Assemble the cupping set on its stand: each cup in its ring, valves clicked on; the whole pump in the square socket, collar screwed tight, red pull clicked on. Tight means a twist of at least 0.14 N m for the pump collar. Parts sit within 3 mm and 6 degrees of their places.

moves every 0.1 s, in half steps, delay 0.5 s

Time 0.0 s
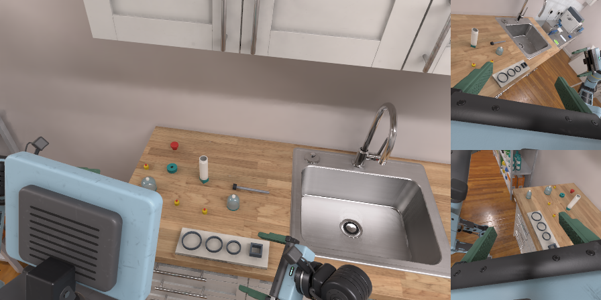C545 R520680342429549550537466586110e566715270 L432664383586542529544468416110e342696400

hold
R500494498 L500494498
R500480498e500482500 L500480496e496480496
R500462496502500500500e498464498 L500462496502500500500e493462493
R498450496e497450492 L498448496e493450489
R498444498e496436486 L498442498502500500500e495446489
R500444498502500500500e496436484 L498444498e492448487
R500452500e497446488 L500454498e490454487
R500464500e497458492 L500466500e491466489
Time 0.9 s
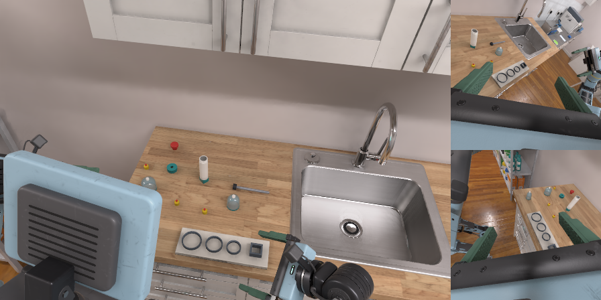C545 R520675342429549550537465586110e566711269 L432659382586541529543468416110e342691400

R500472500e497464494 L500472502e493472489
R502472502498500500500e498464496 L500472504e492472487
R503480506e498476504 L503480506498500500500e488478485
R501496508498500500500e499494508 L503498510496500500500e489494489
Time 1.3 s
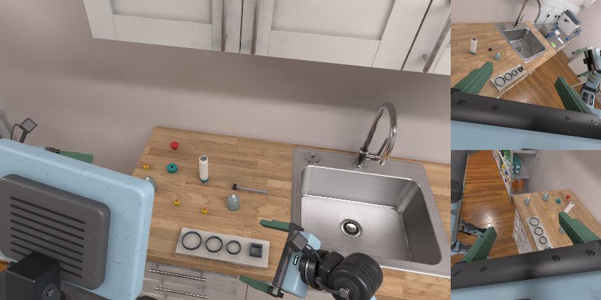C545 R520665341429549551536464586110e565700267 L431648381586541529543469415110e341682397

R501506506e499502506 Le496504496
R500504502498500500500e500502502 L500506504
L500498498
hold
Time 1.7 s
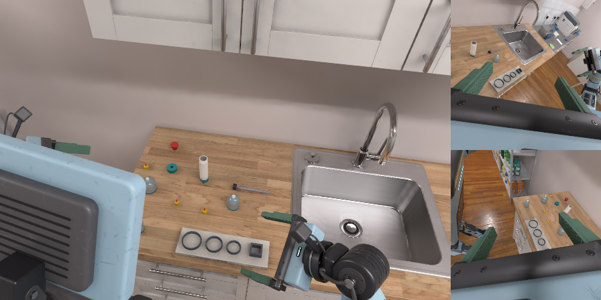C545 R520658342429549550536465586110e564690266 L431641382586541529543469415110e338674394

R500500502500502500460
R500518514498506498460
R497542528496510496460
R497564547493518495500
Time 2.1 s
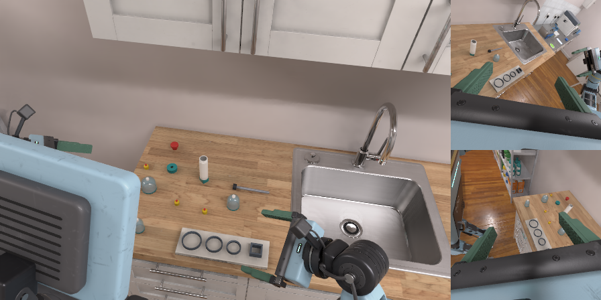C545 R520659343428549549537466587110e564691267 L432643383586542528543468416110e338675394

R499580559491526493500
R497588563489532491500
R497590563487534491463
R499586561485536492500
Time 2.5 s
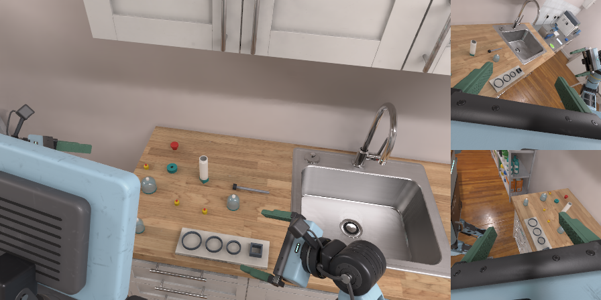C545 R520661345431551551539467586110e564692267 L432642383586542528543468416110e338675394

R500582556485536492500e503488510
R500578554485536494500e501524544
R498574557483536496500
R500568556484536498500
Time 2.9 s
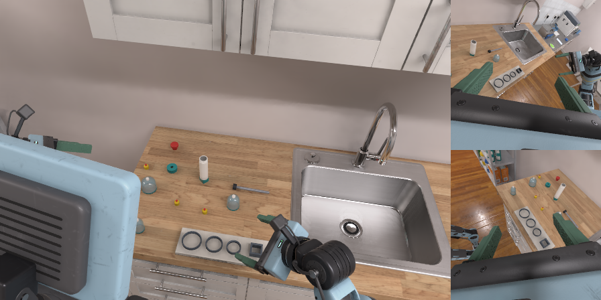C545 R519682359447559560556471578077e564696267 L432642383586542528543468416110e338675394

R498568557484534498500
R496562557484534498500
R496558557484536500500
R497556559484536500500
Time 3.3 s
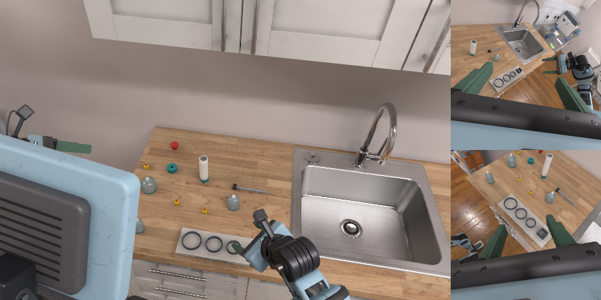C545 R519699371466569564573477564069e564699274 L432642383586542529543468416110e338675393

R497554561482536502500
R495552563482536502500
R493550565484534504500
R492548569485534506500
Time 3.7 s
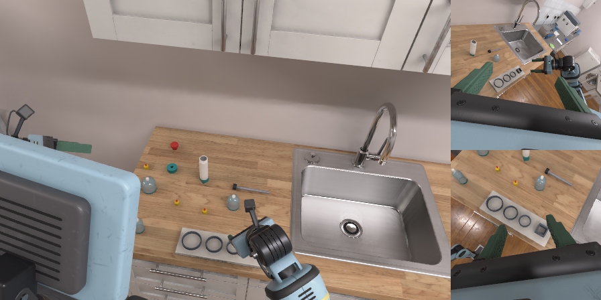C545 R518713383483577561588483545069e561708291 L432642383586542529543468416110e338675393

R492546575485534506500
R491544582485534506500
R488542588485534508500
R486538592487532510500
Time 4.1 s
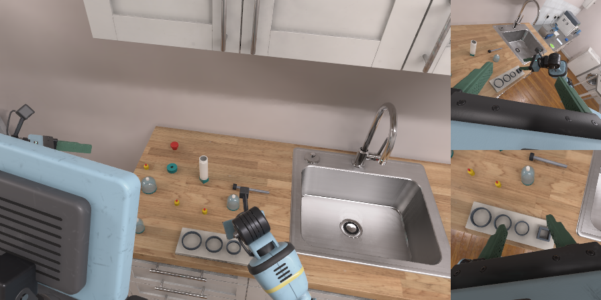C545 R517725397497585553597489522069e554714309 L432642383586542529543468416110e338675393

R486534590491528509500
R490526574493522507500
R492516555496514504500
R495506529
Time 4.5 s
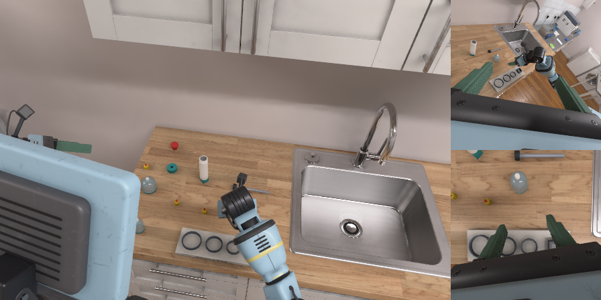C545 R515734415505590542600495498069e542716327 L432642383586542529543468416110e338675394

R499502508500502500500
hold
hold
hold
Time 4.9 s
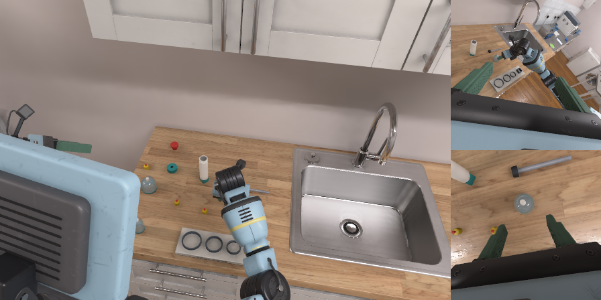C545 R513740430507593536598500482069e531714339 L432642383586542529543468416110e338675394

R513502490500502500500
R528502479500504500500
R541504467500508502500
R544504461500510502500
